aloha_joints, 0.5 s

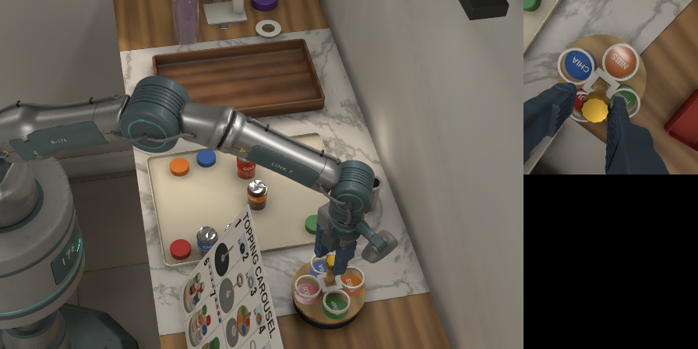R joints -1 58 53 -1 69 131, 762 10 144, -1 -1 -100, 77 -63 0, 38. Torso joints 246. Base. Camera 806 -996 1589, -13 63 -76, 97 23 3
[-0.019, 1.011, 0.930, -0.015, 1.204, 2.281, 0.43, 0.246, 0.000, 0.000, 0.000]

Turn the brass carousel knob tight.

[-0.039, 1.008, 0.935, -0.007, 1.189, 1.184, 0.42, 0.246, 0.000, 0.000, 0.000]
